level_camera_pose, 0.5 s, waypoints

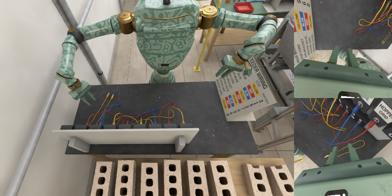R -391 724 420, 30 93 -23, -58 -1 -81, 32. L 369 656 519, -34 94 2, -94 -34 5, 26. Base. Camera 969, -6 86 51, 100 7 0
R402681355530593477442499419032 L592664380466594502406466505026 B500500500

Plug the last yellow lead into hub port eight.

R407694373541591509524498403032
